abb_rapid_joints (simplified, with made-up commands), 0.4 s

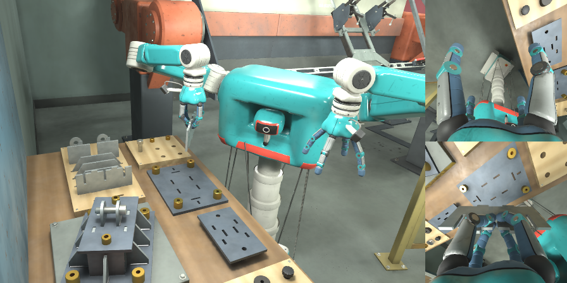R joints 101 56 -64 110 -68 100 98, 389 -151 213, 0 0 -100, -95 32 -1, 5, tips 0 -9 122, 9 0 123, 0 10 122, -9 0 123. L joints 110 76 -80 105 -63 98 40, 420 287 242, 0 0 -100, 98 -22 0, 126, tips 0 73 123, 73 0 123, 0 -73 123, -73 0 123. Torso joints 401. Base. Camera 1209 378 616, -79 -43 -43, -51 86 7
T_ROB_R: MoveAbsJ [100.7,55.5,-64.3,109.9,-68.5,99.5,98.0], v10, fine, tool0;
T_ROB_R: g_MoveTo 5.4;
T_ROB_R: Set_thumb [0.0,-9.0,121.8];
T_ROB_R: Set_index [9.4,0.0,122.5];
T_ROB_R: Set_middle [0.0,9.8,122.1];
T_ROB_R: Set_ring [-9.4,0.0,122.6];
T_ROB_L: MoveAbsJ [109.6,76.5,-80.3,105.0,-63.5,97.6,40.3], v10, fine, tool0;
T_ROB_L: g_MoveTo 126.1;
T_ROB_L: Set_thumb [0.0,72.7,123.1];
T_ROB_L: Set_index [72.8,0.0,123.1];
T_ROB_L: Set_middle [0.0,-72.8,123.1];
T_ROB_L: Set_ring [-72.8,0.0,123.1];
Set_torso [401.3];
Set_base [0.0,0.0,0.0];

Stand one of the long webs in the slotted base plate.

T_ROB_R: MoveAbsJ [94.3,53.5,-66.7,118.3,-75.0,93.2,87.7], v200, fine, tool0;
T_ROB_R: g_MoveTo 0.0;
T_ROB_R: Set_thumb [0.0,11.8,106.6];
T_ROB_R: Set_index [-20.9,0.0,97.1];
T_ROB_R: Set_middle [0.0,-19.4,97.7];
T_ROB_R: Set_ring [20.6,0.0,97.4];
T_ROB_L: MoveAbsJ [109.6,76.6,-80.3,105.1,-63.5,97.6,40.3], v10, fine, tool0;
Set_base [0.3,0.0,0.0];
